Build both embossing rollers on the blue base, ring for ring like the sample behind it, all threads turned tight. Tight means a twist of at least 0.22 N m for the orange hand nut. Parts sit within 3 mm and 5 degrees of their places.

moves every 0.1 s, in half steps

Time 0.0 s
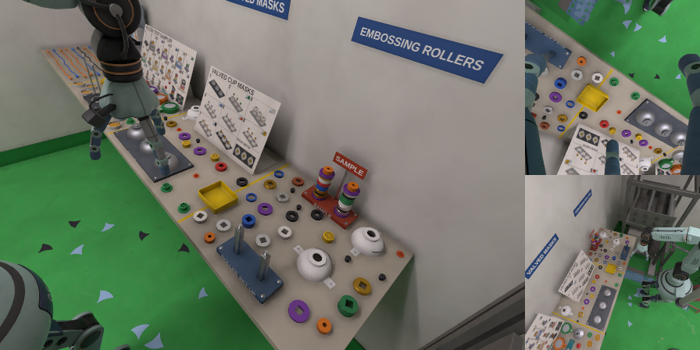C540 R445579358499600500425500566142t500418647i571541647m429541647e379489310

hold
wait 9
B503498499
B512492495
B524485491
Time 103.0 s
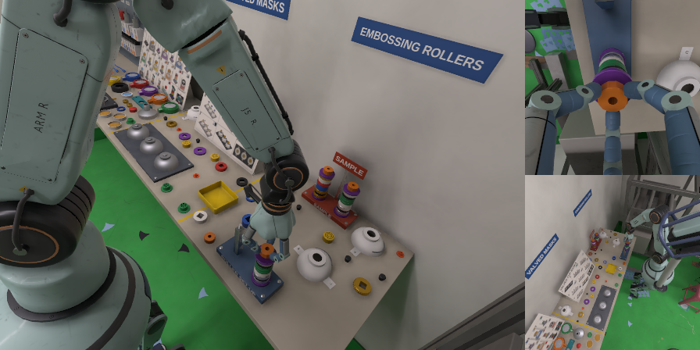C540 R516627337500600500600500504027t500479646i519511646m482511646e460497329

R499500502502610501500
R499500502501610498500
R499500502501610498500t500513494m515490492
R500500500503608499500
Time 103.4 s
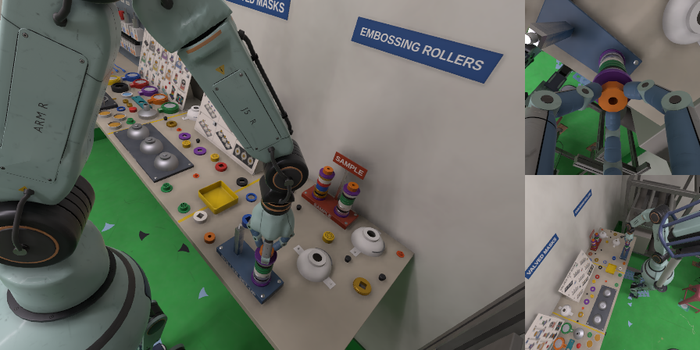C540 R516627337500600500570500429027t500479646i519511646m482511646e460497329

R500500500502610501500
R499500502500610500500
R499500502501608498500
R500500500501608498500
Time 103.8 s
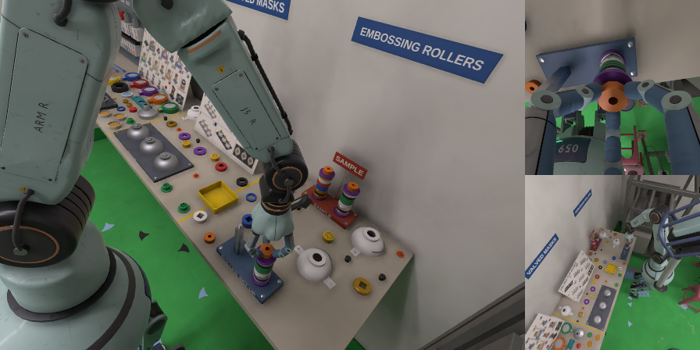C540 R516627337501600500505500400027t500479646i519511646m482511646e460497329

R500500500502608501500
R502500501502608501500
R502500501501608498500
R500500500501610498500
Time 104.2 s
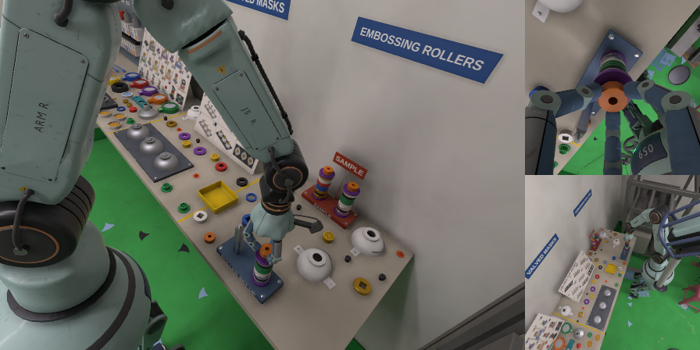C540 R516627337501600500430500428027t500479646i519511646m482511646e460497329

R500500500502602501500
R500500500502564501500i482492491m514489492
R500500500500522500500
hold
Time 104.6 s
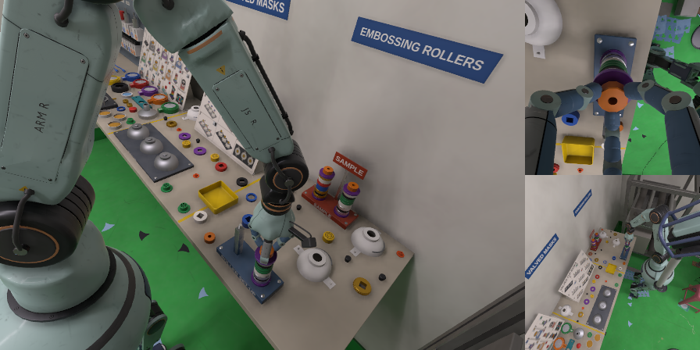C540 R516627337500600500405500469027t500479646i519511646m481510646e460497329

hold
R500500500500490500500t500510496i487493494m511492495
R500500500500472500500t500503499i496497499m504497499
R499500502500440500500t500499500i501500500m499501500
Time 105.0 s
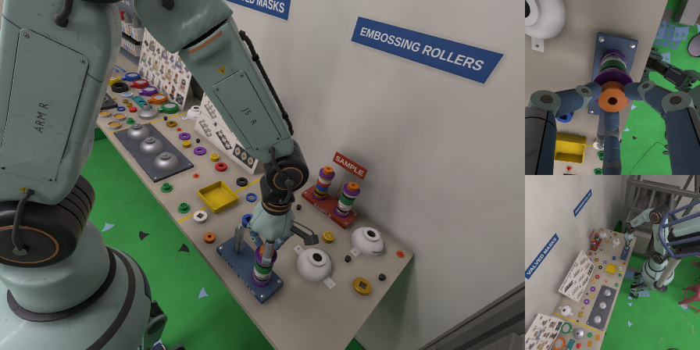C540 R516627337500600500411500455029t500478646i519512647m480510647e460498329

R499500502498410499500t500497500i503501500m498502500
R500502500498396499500t500495500i504502500m496503500
R500502500497392501500t500494500i506502500m494504500
R500500500497392501500m496503500
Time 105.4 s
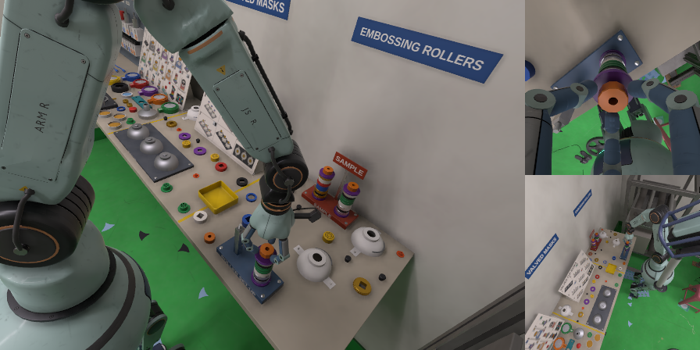C540 R516627337500600500469500405040t500472647i524514647m476513647e460498329

R502500501500394500500i503501500
R500500500500392500500
R500500500498392499500
R500500500498392499500
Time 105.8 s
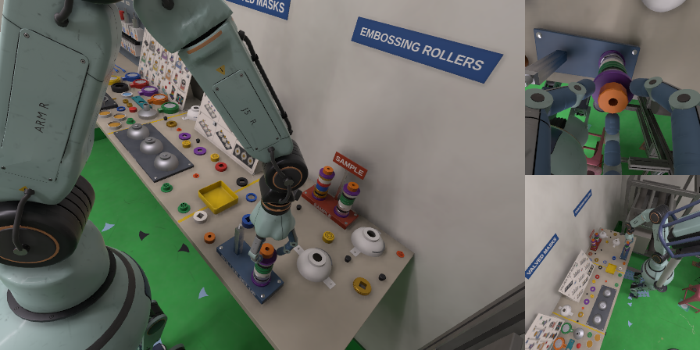C540 R516627337501600500538500408043t500470647i526515647m475515647e460497329

R500500500499394502500
R500500500499392502500
R500500500498392499500
R500500500498392499500
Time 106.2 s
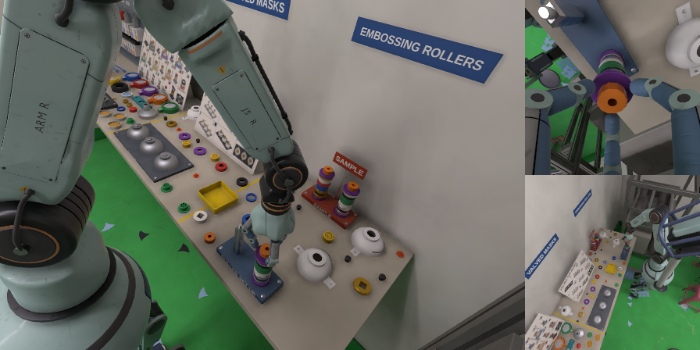C540 R516627337501600500596499473043t500470647i526515647m475515647e460497329

R500500500497392501500
R500500500499392502500
R500500500499394502500
R501500498498394499500
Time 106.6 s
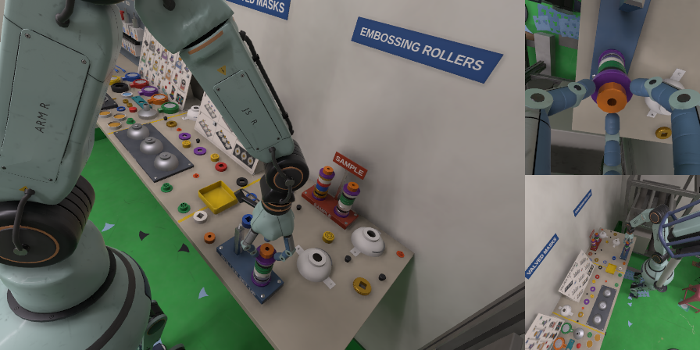C540 R516627337500600500591500542043t500470647i526515647m475515647e461498329

R500500500498392499500
R500500500498392499500
R500500500499394502500
R500500500499394502500
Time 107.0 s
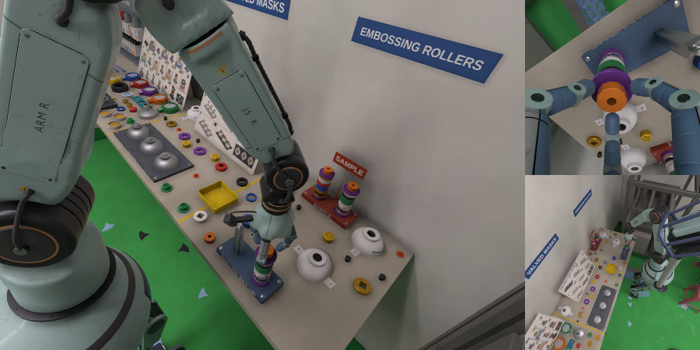C540 R516627337500600500521500598043t500470647i526515647m475515647e461498329

R500500500498394499500
R500500500498394499500
R500500500498392499500
R500500500498392499500
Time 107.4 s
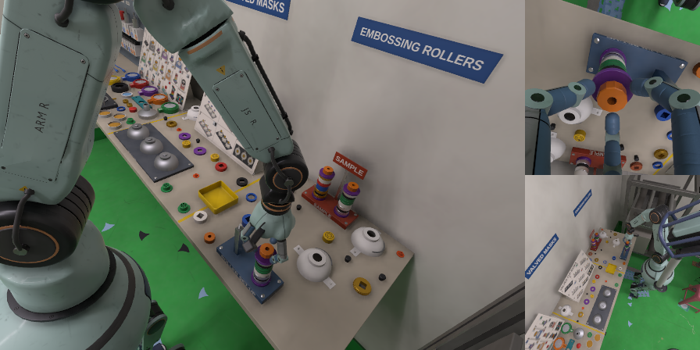C540 R516627337501600500453500588043t500470647i526515647m475515647e460498329

R500500500497392501500
R500500500497392501500
R500500500500398500500
R500498500500424500500
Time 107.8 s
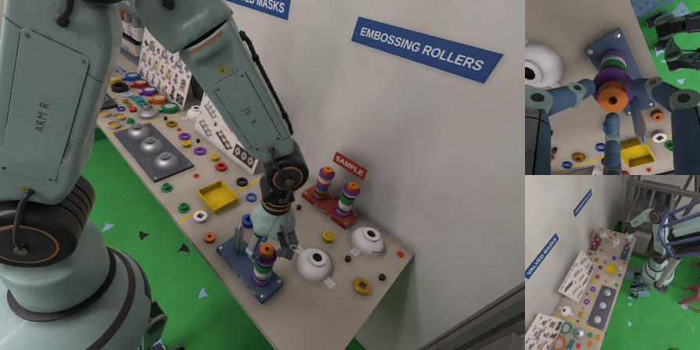C540 R516627337500600500402500521043t500470647i526515647m475515647e460498329

R499496497500454500500
R499498497500480500500
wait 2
R500500500500500500500
hold
Rt500505500i495497500m504498500
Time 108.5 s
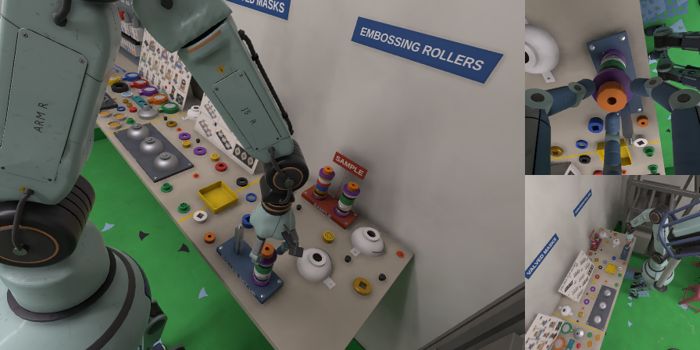C540 R516627337500600500400500507043t500470647i526515647m475515647e460497329

R500500500500506500500
R500500500500514500500t500505500i495497500m504498500
R499500502500534500500t500505500i495497500m504497500
R499500502500558500500t500505500i495497500m504497500
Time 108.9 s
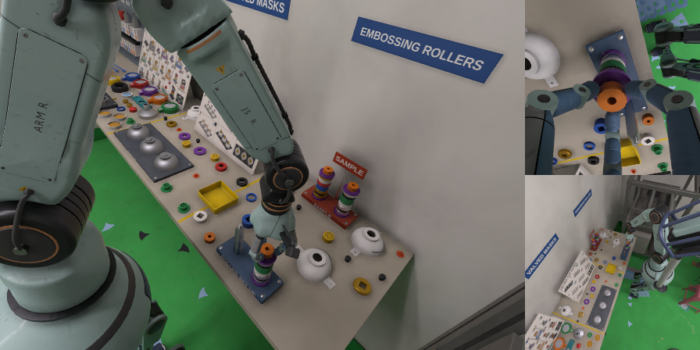C540 R516627337500600500401500515033t500475647i521512647m478513647e460497329

R500500500500582500500t500500499i497499500m504497500
R500500500502596501500t500504498i495498497m504498498
R500500500503604499500t500509496i488494494m510494495
R500500500500606500500t500515494i483491491m516490491
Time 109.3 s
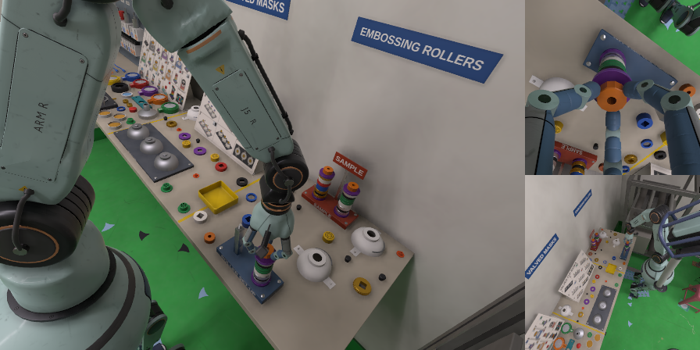C540 R516627337500600500437500578029t500477646i519510647m481512647e460497329

R500500500500606500500t500515494i482491491m517488491
R500500500502606501500
R500498500503606499500m516488491
R500498500503606499500
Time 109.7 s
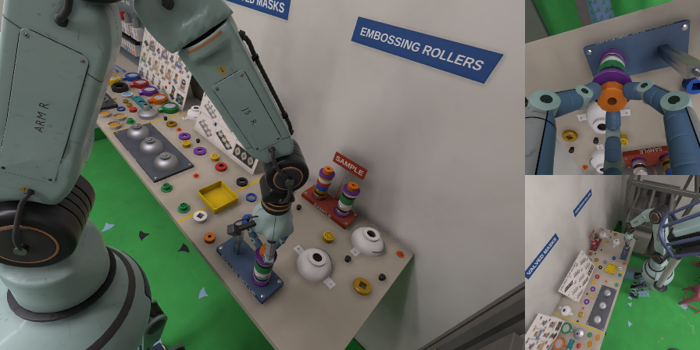C540 R516627337500600500513500599027t500478646i518510646m481512646e460497329

R500500500502604501500
R500500500502604501500
R500498500500606500500
R500498500500606500500
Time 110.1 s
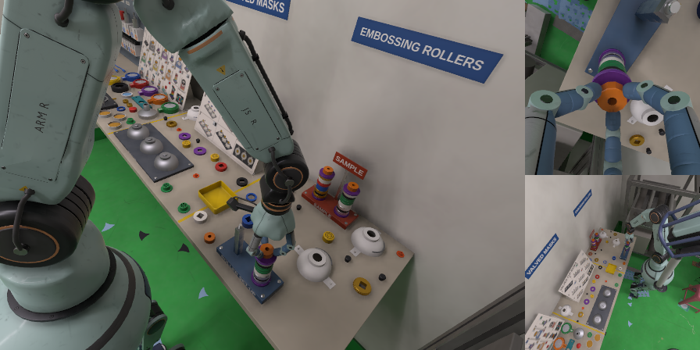C540 R516627337500600500573500568027t500478646i518510646m481512646e460497329

R500500500503608499500
R500500500503606499500
R500498500500604500500
R500498500500604500500
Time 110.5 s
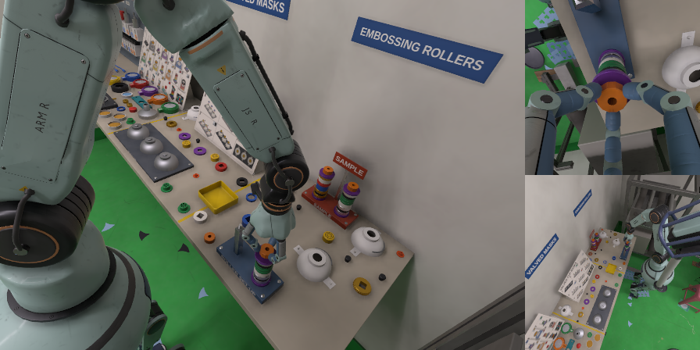C540 R516627337500600500599500484027t500478646i518510646m481512646e461498329

R500500500503606499500
R500500500503606499500
R500498500501606498500
R500498500500606500500
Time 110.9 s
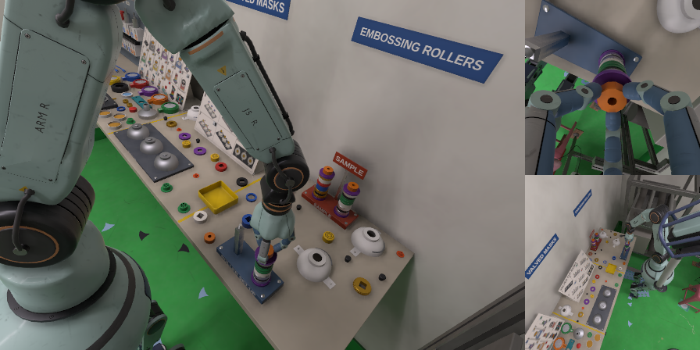C540 R516627337500600500566500425027t500478646i518510646m481512646e461498329

R500500500502606501500
R500500500503606499500m516487490
R500498500501606498500
R500498500500606500500
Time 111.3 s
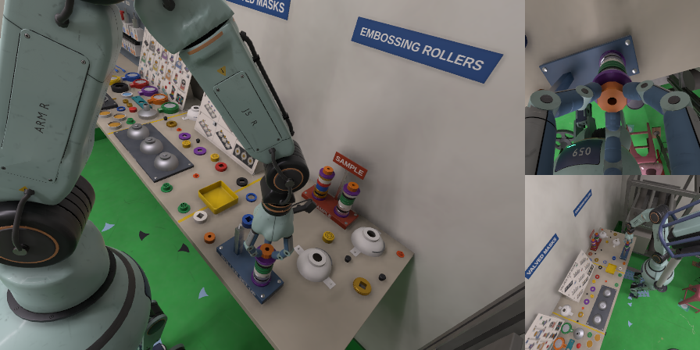C540 R516627337500600500481500402027t500478646i518511646m481511646e461498329

R500500500500606500500
R500500500500606500500
R499498502501604498500
R500498500501598498500
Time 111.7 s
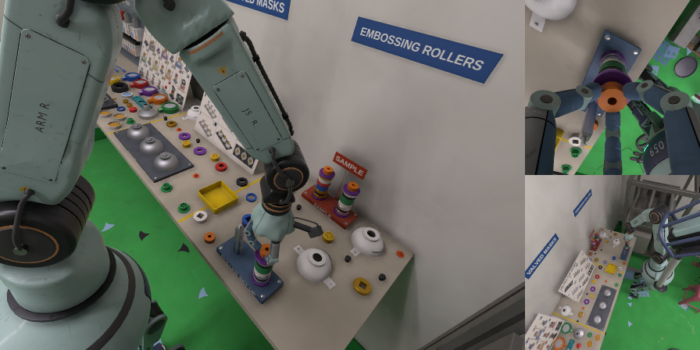C540 R516627337500600500416500445027t500478646i518511646m481511646e460498329

R500500500502560501500
R500498500500522500500
R500498500500504500500t500509496i488493494m510490494
hold
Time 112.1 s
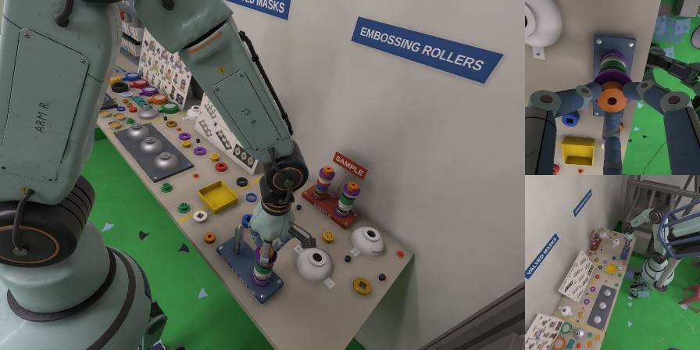C540 R516627337501600500405501470027t500478646i518510646m481511646e460498329

hold
Ri488494494
hold
R500500500500494500500t500505498i494497497m506495497
R500500500500484500500t500499500i500499500m501500500
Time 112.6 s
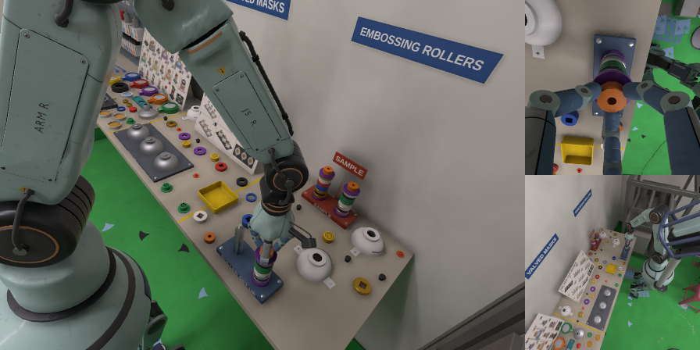C540 R516627337500600500405500468028t500478646i518511646m480511646e461498329

R499498502500458500500t500498500i502501500m498501500
R501498503498424499500t500496500i504502500m497502500
R500500500498402499500t500494500i507503500m495503500
R500500500497394501500i506503500
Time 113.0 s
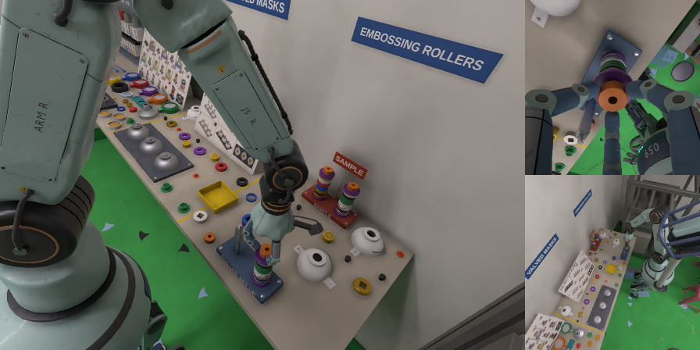C540 R516627337501600500433501425036t500473646i522513647m477513646e460497329

R500500500497392501500t500497500i504502500m497502500
R500500500500390500500i501501500
R500500500500394500500
R501500498497394501500
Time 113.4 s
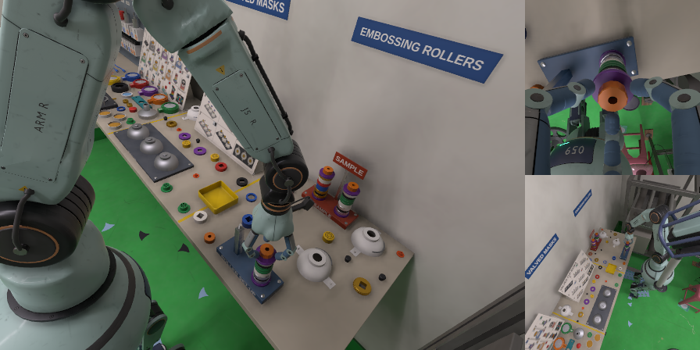C540 R516627337500600500499500400043t500470646i526515647m475514646e460497329

R500500500497394501500
R500500500500392500500
R500500500500394500500
R500500500498394499500
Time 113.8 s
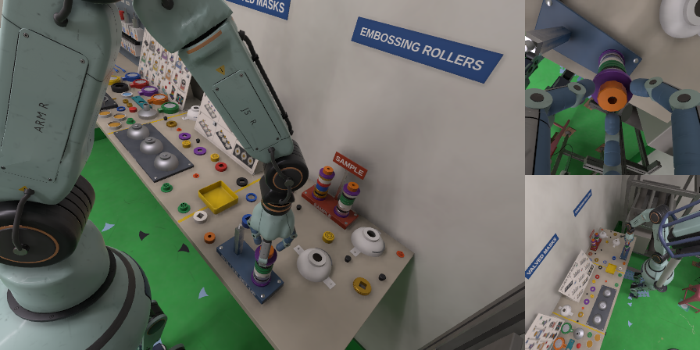C540 R516627337500600500571500430043t500470646i526515647m474515646e460497329

R500500500497392501500
R500500500499394502500
R500500500499394502500
R500500500498392499500
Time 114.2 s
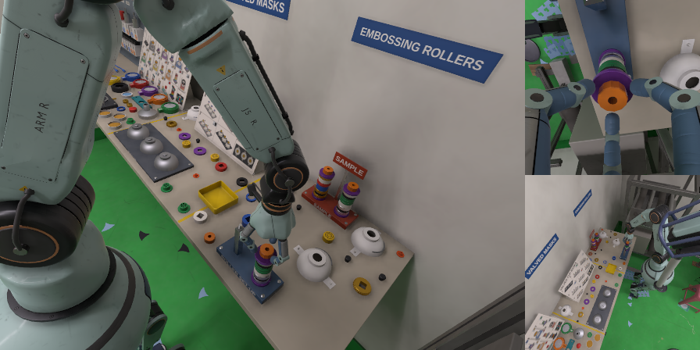C540 R516627337500600500599500513043t500470646i526515647m474515646e460498329

R500500500498392499500
R500500500499394502500
R500500500499394502500
R500500500498392499500
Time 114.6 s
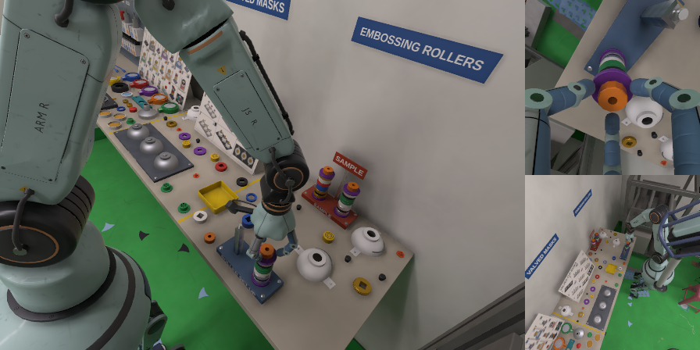C540 R516627337500600500566500575043t500470646i526515647m474515646e461498329

R500500500498394499500
R500500500498394499500
R500500500500392500500
R500500500499390502500
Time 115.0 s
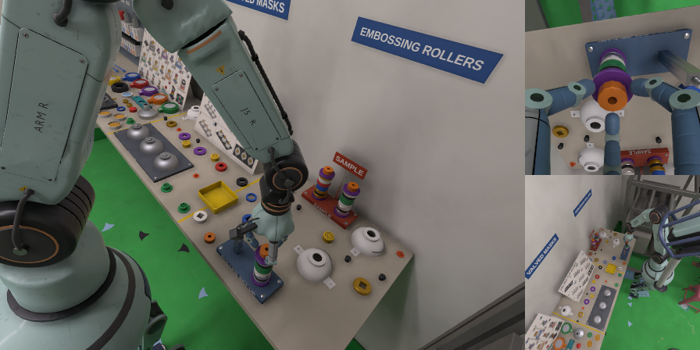C540 R516627337500600501481500598043t500470646i526515647m474515646e460497329

R500500500497394501500
R500500500498394499500
R500500500498394499500
R500500500498394499500
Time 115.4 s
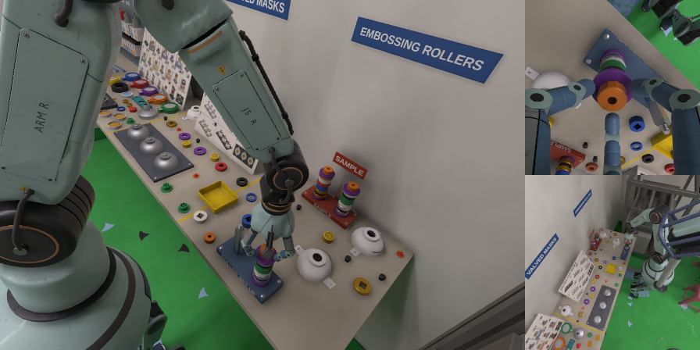C540 R516627337500600500416500554043t500470646i526515647m474515646e460498329

R500500500500410500500
R500500500500440500500
R500498500500468500500
R500498500500488500500
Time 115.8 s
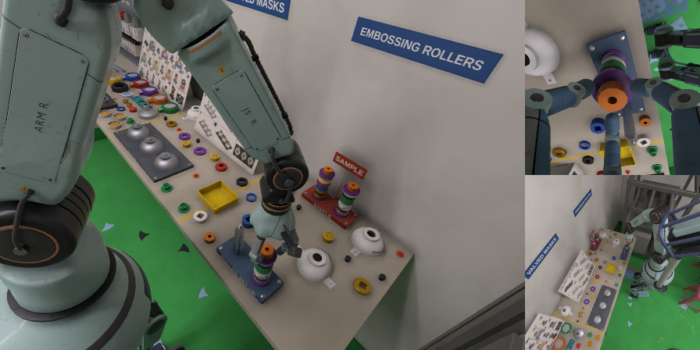C540 R516627337500600500400500508043t500470646i526515647m474515646e460497329

hold
hold
R500500500500506500500t500505500i495497500m504498500
R500500500500514500500
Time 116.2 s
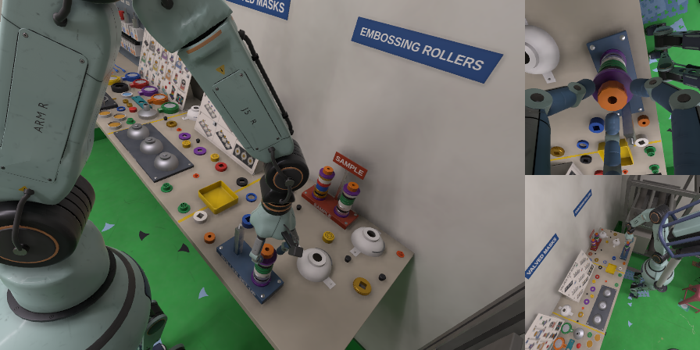C540 R516627337500600500400500509042t500471646i525515647m475514646e460497329

R500500500500536500500i495497500m504498500
R500500500500558500500t500505500i495497500m504498500
R500500500500580500500i495497500m504498500
R500500500502598501500t500502500i499500500m504498500
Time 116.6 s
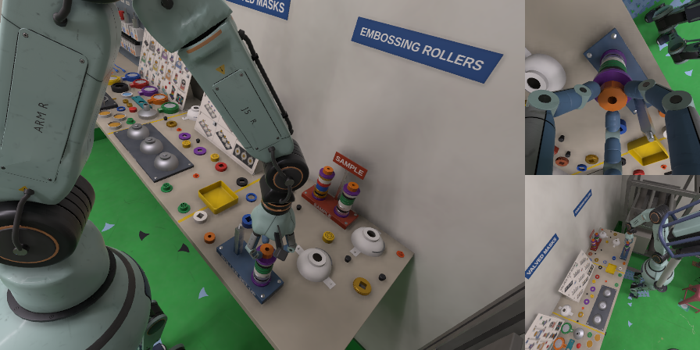C540 R516627337500600500408500540032t500476647i521511647m479512647e460497329

R500502500502606501500t500503498i494498497m504497498
R500502500500606500500t500508496i488494494m510493495
R500500500500604500500t500513494i482490490m516489491
R501500498503604499500t500513494i482490490m516489491
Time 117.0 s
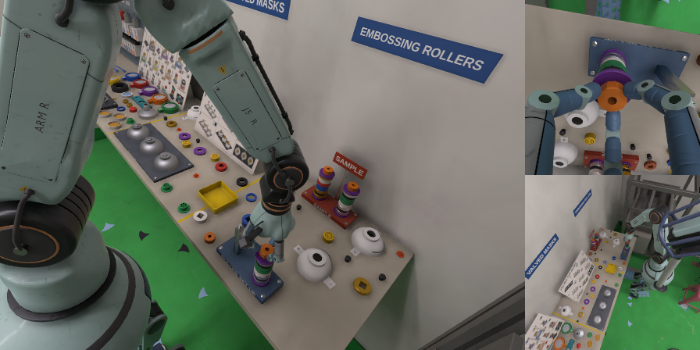C540 R516627337500600500473500596028t500478646i519510646m481512646e460498329

R501500498503606499500t500513495i482491491
R501498498500606500500t500512495
R500498500500606500500
R501500498502606501500
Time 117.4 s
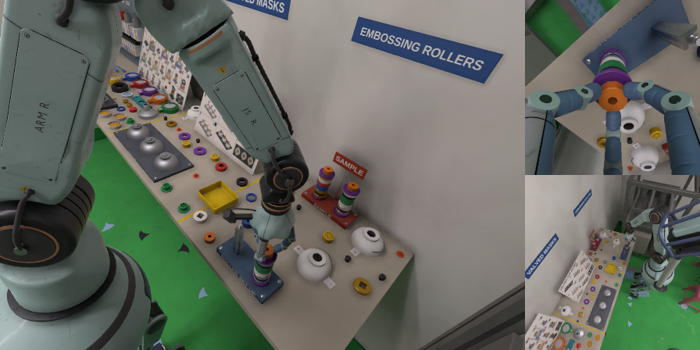C540 R516627337500600500550500586027t500479646i519510646m481512646e460498329

R501498498503606499500
R501498498501606498500
R501500498500606500500
R501500498502604501500
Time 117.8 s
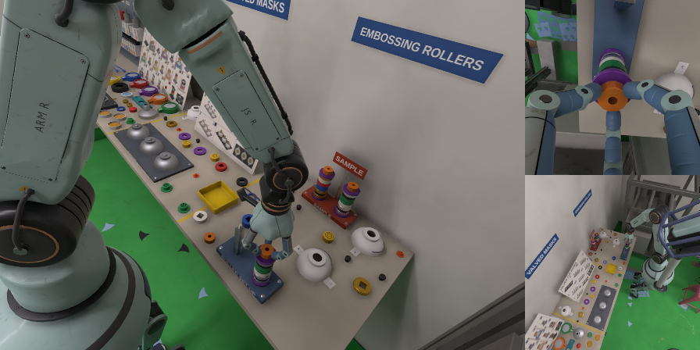C540 R516627337500600500597500524027t500479646i519510646m482512646e461498329

R499498497503606499500
R498498499501608498500m514488492
R498500499500608500500
R498500499502606501500
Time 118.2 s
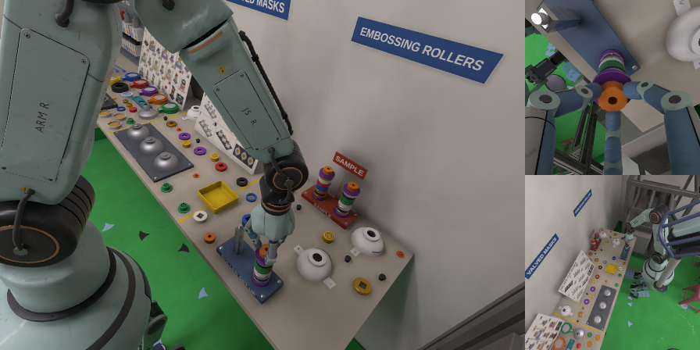C540 R516627337500600500584500446027t500478646i519510646m482512646e461498329

R498498499503604499500
R498498499501604498500
R498500499500606500500
R498500499502606501500
